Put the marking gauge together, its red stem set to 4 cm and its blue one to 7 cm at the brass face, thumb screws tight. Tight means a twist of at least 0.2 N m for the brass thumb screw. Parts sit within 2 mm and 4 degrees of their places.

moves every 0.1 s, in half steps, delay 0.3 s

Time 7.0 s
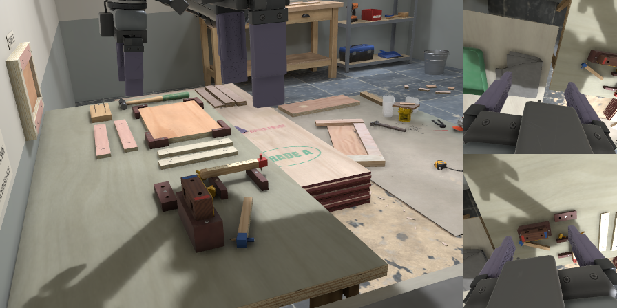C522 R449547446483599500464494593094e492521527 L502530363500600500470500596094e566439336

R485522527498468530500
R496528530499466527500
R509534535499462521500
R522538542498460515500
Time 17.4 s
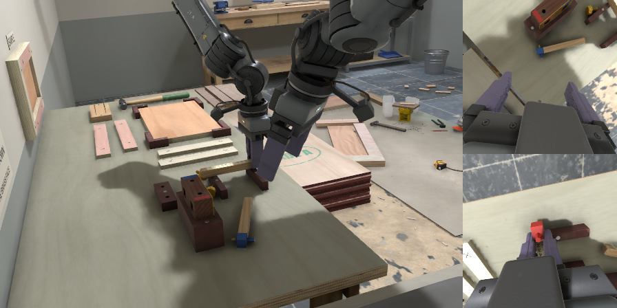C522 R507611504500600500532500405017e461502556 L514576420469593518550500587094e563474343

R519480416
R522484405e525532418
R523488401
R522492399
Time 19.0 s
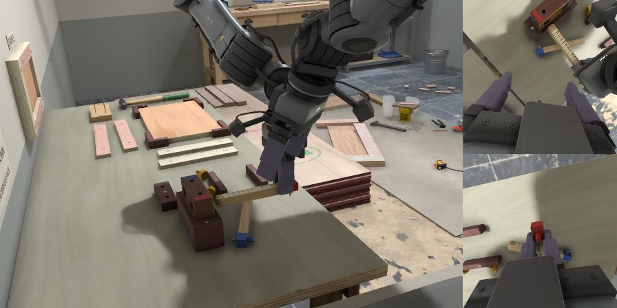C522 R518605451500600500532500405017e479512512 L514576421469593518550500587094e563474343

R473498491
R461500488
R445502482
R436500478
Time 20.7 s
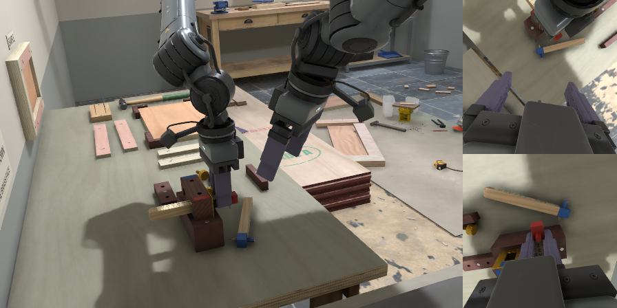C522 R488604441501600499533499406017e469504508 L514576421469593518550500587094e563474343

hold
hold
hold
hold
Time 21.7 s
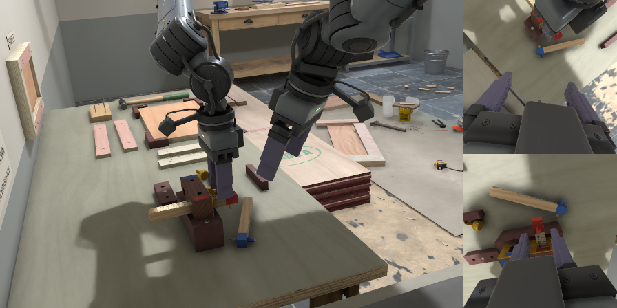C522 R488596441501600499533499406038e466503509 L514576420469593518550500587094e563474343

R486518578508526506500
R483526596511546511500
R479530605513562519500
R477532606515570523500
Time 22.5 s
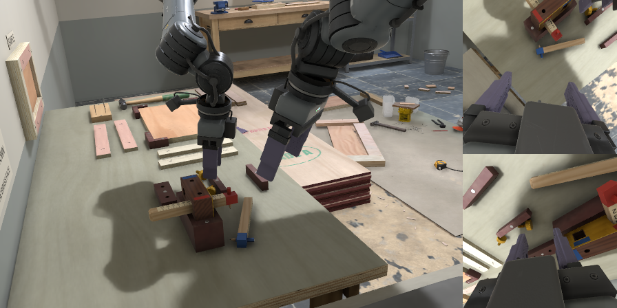C522 R481602475486598516472511405046e468510531 L514576421469593518550500587094e563474343

R484524579503550528500
R487518559501536520500
R494510531501518510500
hold
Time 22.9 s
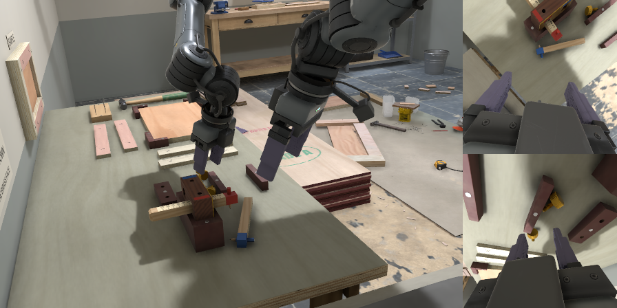C522 R477608496475592530430503429046e474514541 L514576421469593518550500587094e563474343

R499500498500500500500
hold
R501502502
R498518507
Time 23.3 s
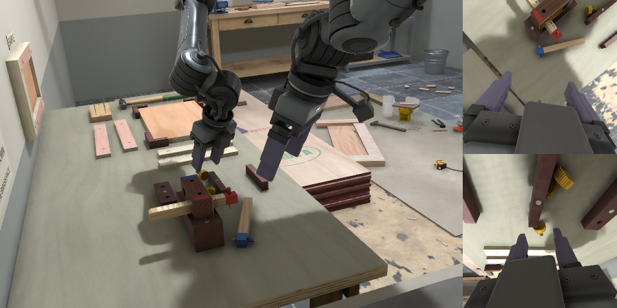C522 R476610500473591532424500435046e475514543 L514576420469593518550500587094e563474343

R492534510
R487540514
R487536512498500501500
R492522508
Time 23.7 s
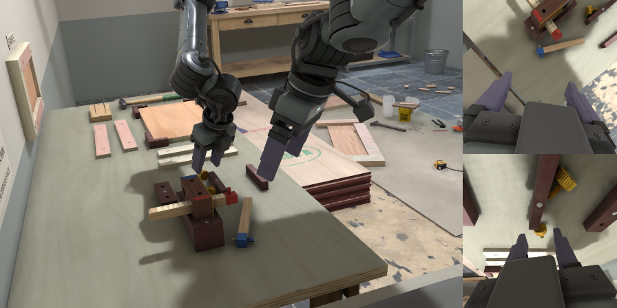C522 R475614501473591532424500435046e474513543 L514576421469593518550500587094e563474343

hold
hold
R502500499500500500460
R500500500500500500460
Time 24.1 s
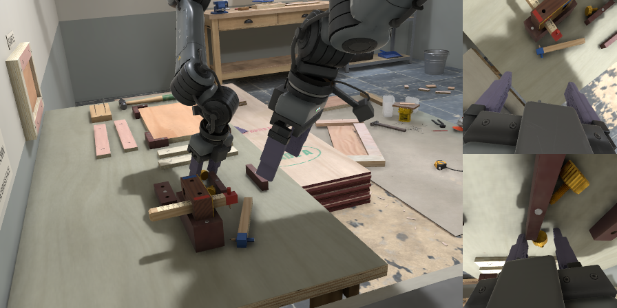C522 R473619503473591532424500435046e472512543 L514576421469593518550500587094e563474343

R500500500500500500460
hold
hold
R500500500500500500465
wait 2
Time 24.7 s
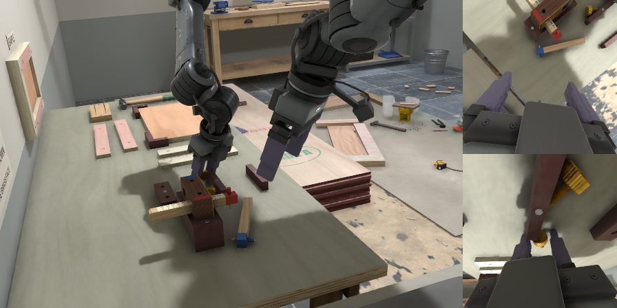C522 R474619504473591532424500435025e472512543 L514576421469593518550500587094e563474343

hold
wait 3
R503472495e500498506
R503446495
R497448497494502502500
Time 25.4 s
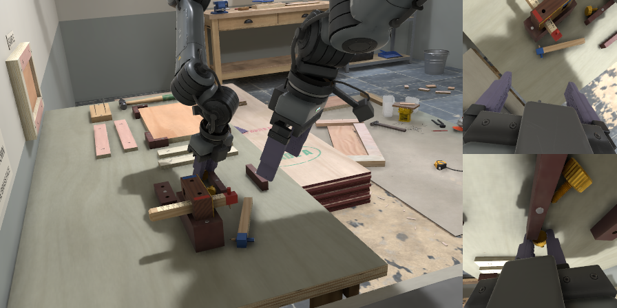C522 R473619503472591532424500435025e472512543 L514576421469593518550500587094e563474343

R498462492486506504500
R498468471471512506500
R500470448456516506500
R503466433447518504500
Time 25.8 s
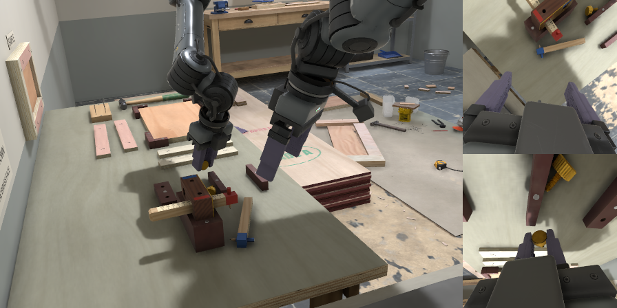C522 R473609502472592529423497436025e471511549 L514576420469593518550500587094e563474343

R505464420442520501500
R507462411441522497500
R506460409442520493500
R506460407442520491500e466468491
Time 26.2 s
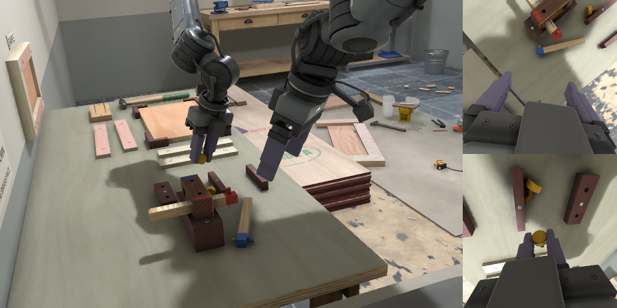C522 R474602490470596501416474451025e461501557 L514576421469593518550500587094e563474343

R503462406441520489500e480482487
R503462406442518487500e495498491
R504464410441516483500e507510494
R507468411443514480500e515520494
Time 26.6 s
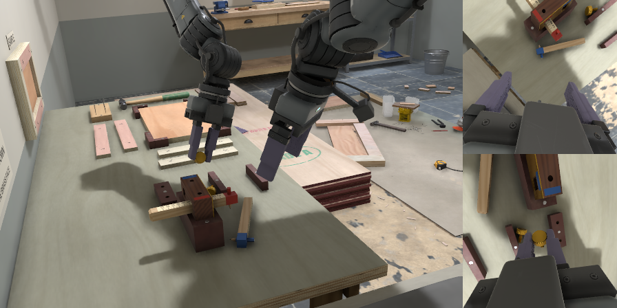C522 R475594470473590465409464480025e454495556 L514576421469593518550500587094e563474343

R506470414444512478500e522526490
R505476420446510475500e528530488
R504484431448508475500e531534485
R505498451456506477500e533534485
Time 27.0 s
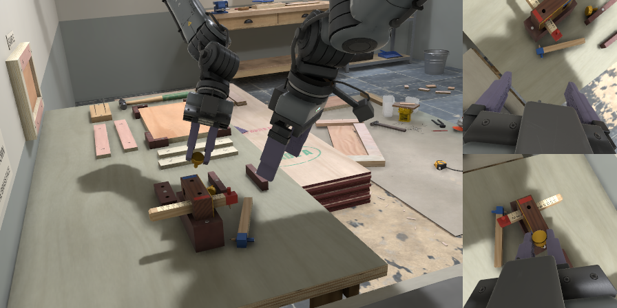C522 R477586450478571433403475505025e457498554 L514576421469593518550500587094e563474343

R504512470466504480500e531532485
R503524487480500489500
R501528498
R500518500
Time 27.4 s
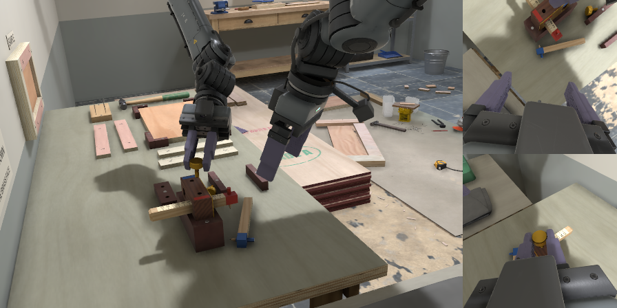C522 R477584437485547413401496516025e464505551 L514576420469593518550500587094e563474343

hold
hold
hold
R498508501
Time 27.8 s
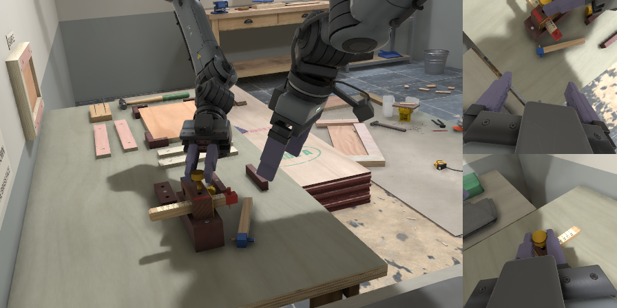C522 R478589436486543411401500515025e466508549 L514576420469593518550500587094e563474342

R498514501
R500516500
R500516500
R500510500
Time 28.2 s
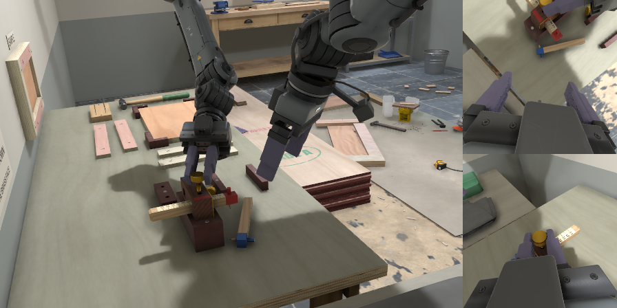C522 R477590436486543411401500515025e467508549 L514576421469593518550500587094e563474342

hold
hold
R500500500500500500517
hold
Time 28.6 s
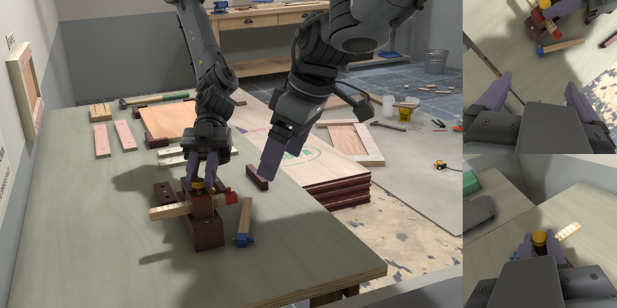C522 R478593436486543411401500515025e468509548 L514576421469593518550500587094e563474342

hold
hold
hold
hold
R501498504
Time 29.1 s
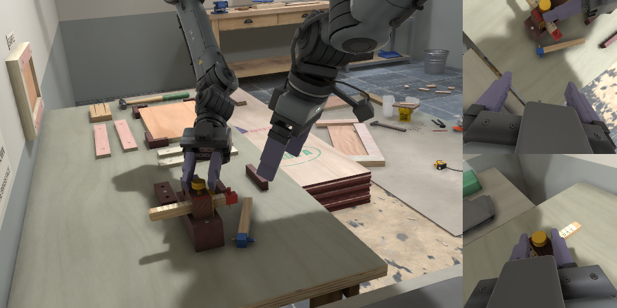C522 R478593436486543411401500515042e468509548 L514576421469593518550500587094e563474342

R504490522501498504500
R505482540506494513500
R503484534516482535500
R503490518525468555500e470472504
R501494504530460564500e476478502
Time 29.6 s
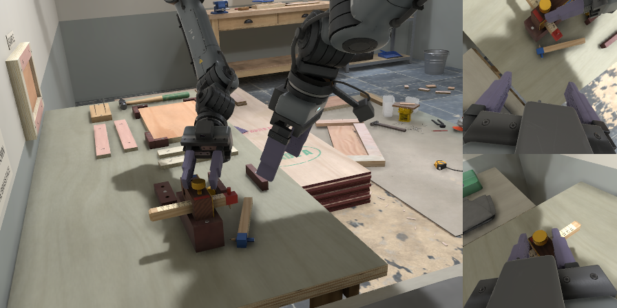C522 R478591439486543411401498514042e466507552 L514576420469593518550500587094e563474342

R501496502532456566500
R500494500532452566500e473478491
R499492496532448564500
R501496498531446562500e474476482
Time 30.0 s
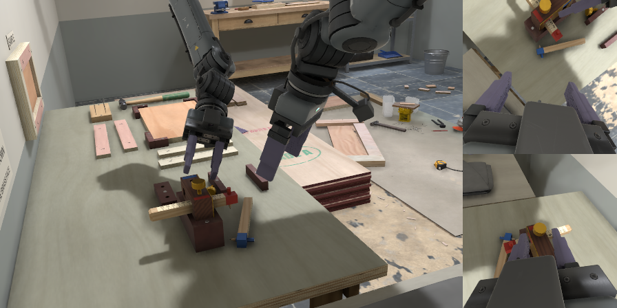C522 R479589443487555417411457486042e460502552 L514576420469593518550500587094e563474343

R499494496531442560500
R501496496532440556500e474476474
R498494494531440554500
R500494494530436550500
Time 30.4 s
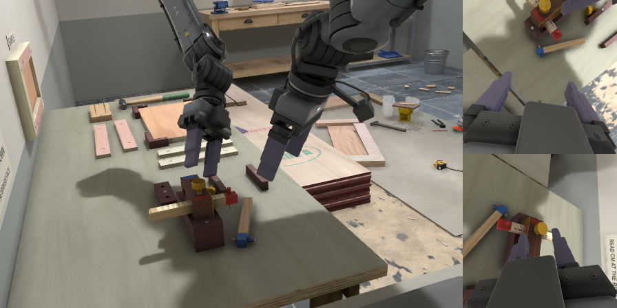C522 R479588443488568427454431444042e453496547 L514576420469593518550500587094e563474343

R498494492530434548500e471464448
R496496495529432546500e481470451
R501498496528430542500
R498496492528428540500
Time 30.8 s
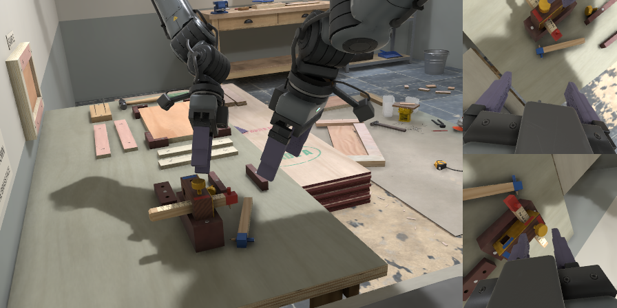C522 R478586442491579439515441421042e447489538 L514576420469593518550500587094e563474343

R498496492529428538500e487462429
R500496494528426534500e495468435
R500496494527424530500
R498496492528422526500e505468434
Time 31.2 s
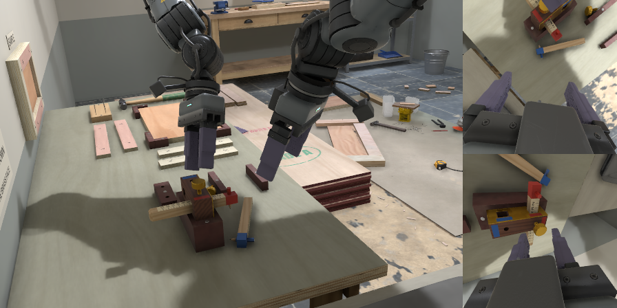C522 R478586440493588453571472436042e443480523 L514576420469593518550500587094e563474343

R500498492527422524500e510474437
R500500494524420520500e514474436
R498500494526418518500e516484446
R498500494525418514500e520496457
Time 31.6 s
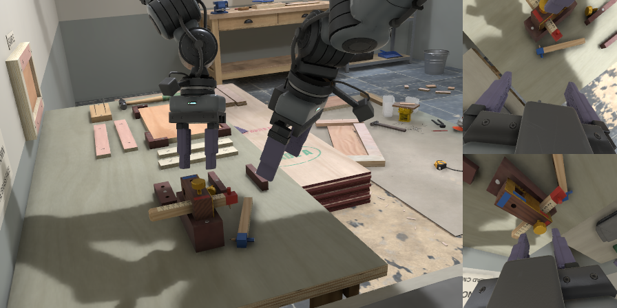C522 R478585439495595468599500485042e444473509 L514576420469593518550500587094e563474343

R501502496523418510500e522508467
R499504496523418508500e525516470
R499508496522420504500e528520472
R501514498517434502500e527526478
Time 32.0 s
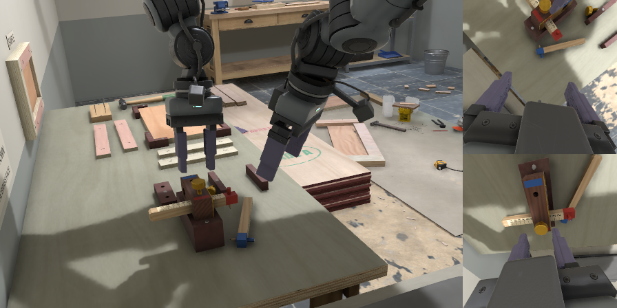C522 R478585437498599484588509547042e448472499 L514576420469593518550500587094e563474343

R502522499513452501500e526524481
R501536502506474500500
R501540502
R498526501
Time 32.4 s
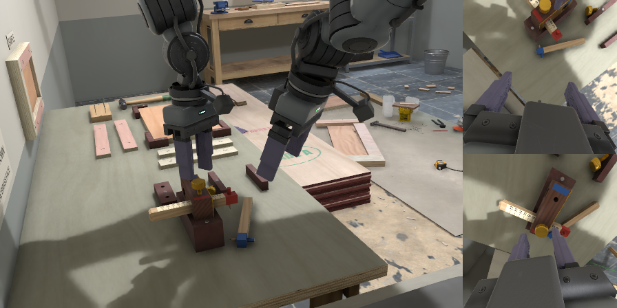C522 R478587437500600498550502586042e454477494 L514576420469593518550500587094e563474343

hold
hold
R500500500
R501500502500500500493
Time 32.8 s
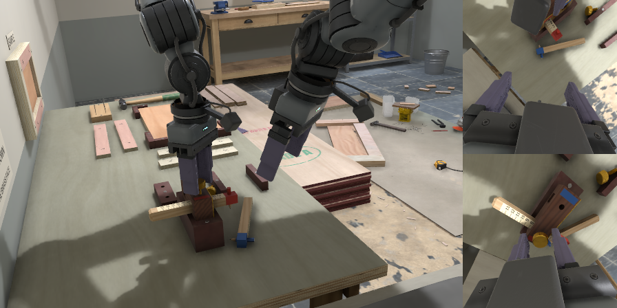C522 R478594437500600500544500590042e457480493 L514576421469593518550500587094e563474343

hold
R502502499
R502502499
R502500499500500500466
hold
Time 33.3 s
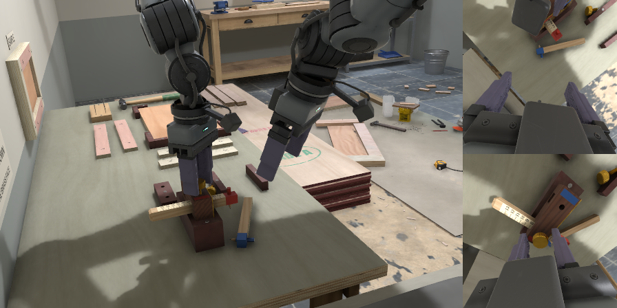C522 R478594437500600500544500590035e457480493 L514576421469593518550500587094e563474343

hold
R498500501500508500500
R498500501500546500500
R500500500500588500500
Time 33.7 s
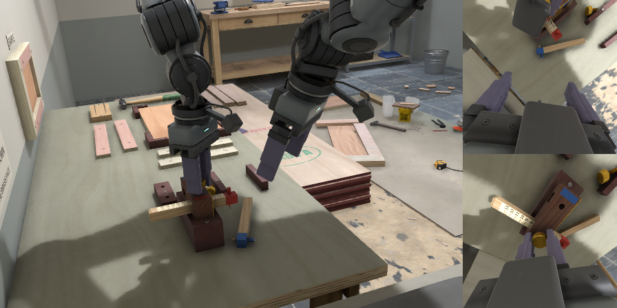C522 R478594437500600500544500590025e457480493 L514576421469593518550500587094e563474343

R500500500500606500500
R500500500500608500500
R501500502500608500500
R501500502500610500500
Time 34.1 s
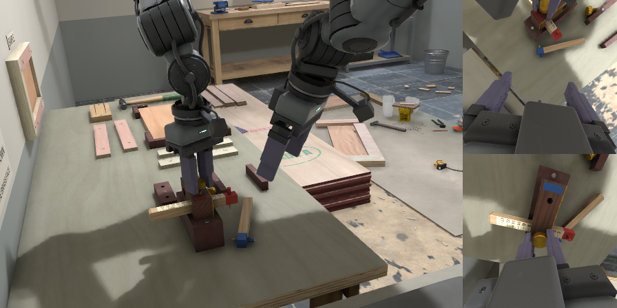C522 R478594437500600500585500553025e458486497 L514576421469593518550500587094e563474343

R500500500500610500500
R500500500500610500500
R501500502500608500500
R500500500500608500500
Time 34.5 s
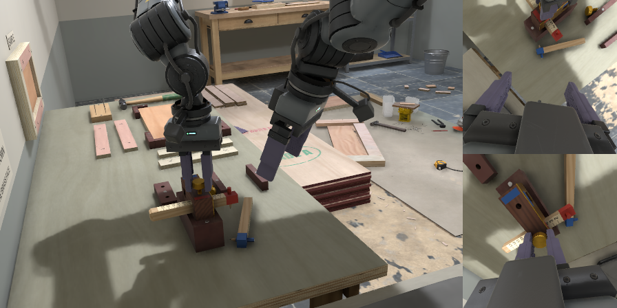C522 R478594437500600500596500473025e461493502 L514576420469593518550500587094e563474343

R500500500500610500500
R500500500500610500500
R502500499500608500500
R502500499500608500500
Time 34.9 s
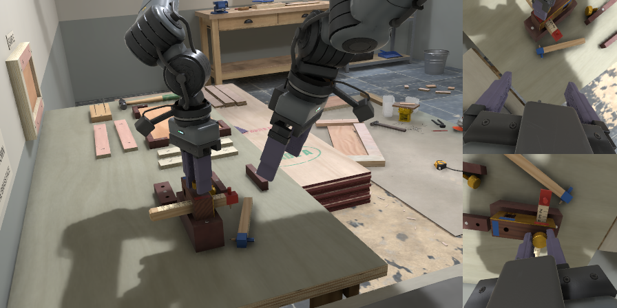C522 R478594437500600500544500410025e466500506 L514576421469593518550500587094e563474343

R502500499500610500500
R500500500500610500500
R500500500500608500500
R502500499500608500500
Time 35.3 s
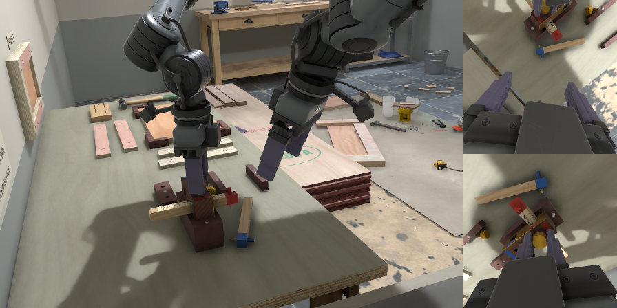C522 R478594437500600500463500407025e472507510 L514576421469593518550500587094e563474343

R501500498500608500500e551532513
R501500498500608500500
R501500498500610500500
R499500498500610500500
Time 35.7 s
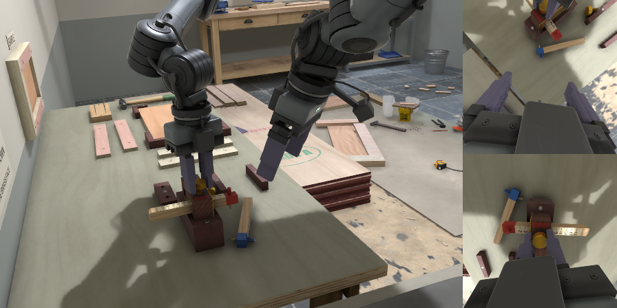C522 R478594437500600500406500465025e482514513 L514576421469593518550500587094e563474343

R499500498498608501500
R499500498498608501500
R499500498500608500500
R500500500500608500500
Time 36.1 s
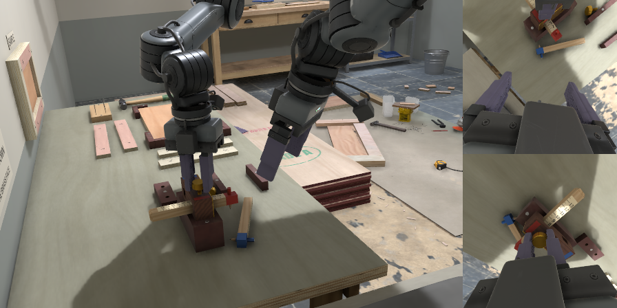C522 R478594437500600500411500546025e494519516 L514576421469593518550500587094e563474343

R498500501500608500500
R498500501500608500500
R498500501500608500500
R500500500500608500500
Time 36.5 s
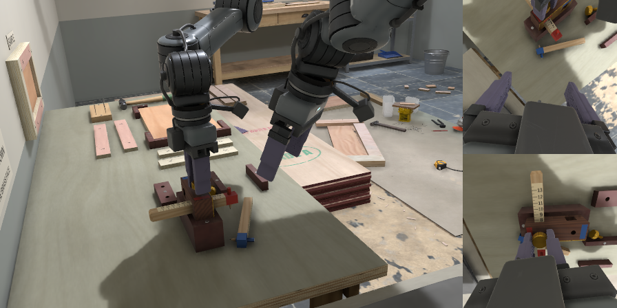C522 R478594437500600500475500597025e503522520 L514576420469593518550500587094e563474343

R500500500500608500500
R500500500498600501510
R500500500498562501500
R501500502500522500500
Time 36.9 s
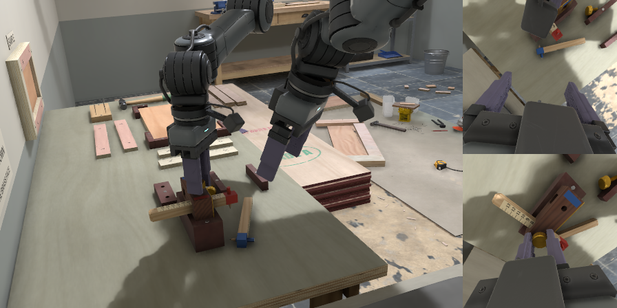C522 R478594437500600501555499584025e509523520 L514576420469593518550500587094e563474343

hold
hold
hold
R499500498500490500500
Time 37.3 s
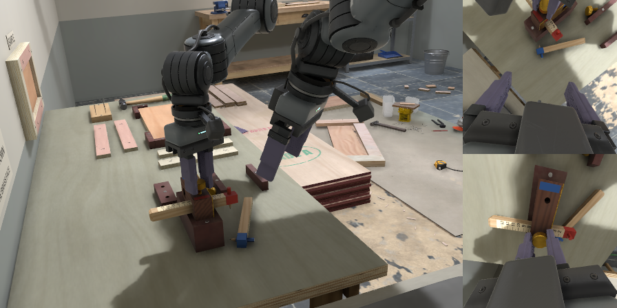C522 R478594437500600500576500565035e510524520 L514576420469593518550500587094e563474343

R499500498500452500500
R498500499500412500500e478498502
R498500501500394500500
R500500500500392500500
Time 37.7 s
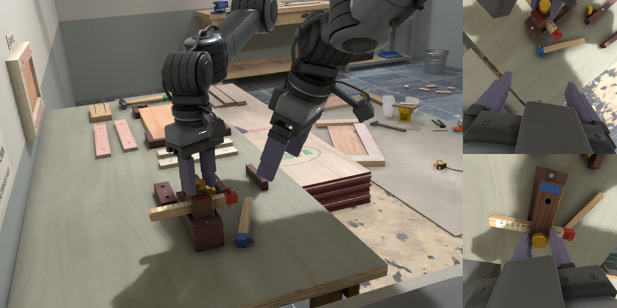C522 R478594437500600500565500576035e510523520 L514576420469593518550500587094e563474343

R502500499499392498500
R501500502499392498500e470492489
R498500501500392500500
R498500501500392500500
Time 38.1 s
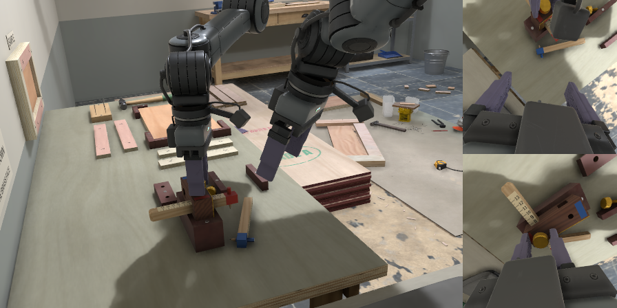C522 R478594437500600500488500599035e504523520 L514576421469593518550500587094e563474343

R500500500502392499500
R500500500502392499500
R499500498499392498500
R500500500499392498500e443474482
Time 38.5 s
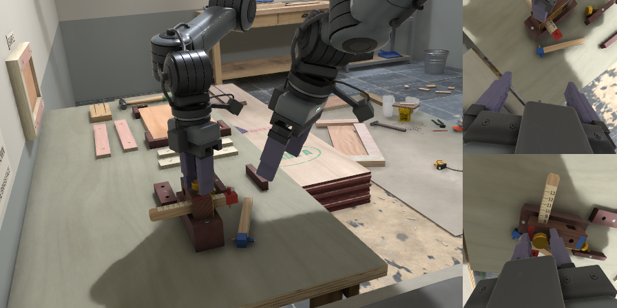C522 R478594437499600500418500558035e495520517 L514576421469593518550500587094e563474343

R501500502500392500500
R500500500500392500500
R500500500502394499500
R500500500502394499500
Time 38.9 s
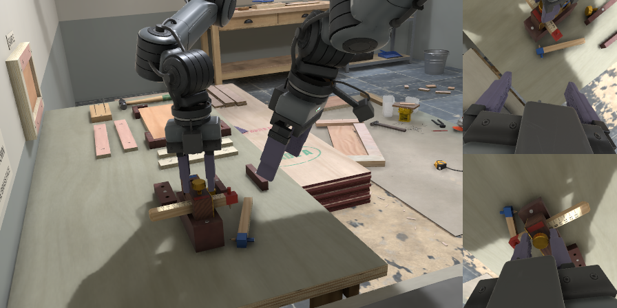C522 R478594437500600499403500478035e483515514 L514576420469593518550500587094e563474343

R501498498500392500500
R500498500500390500500
R500500500500392500500
R499500498499392498500
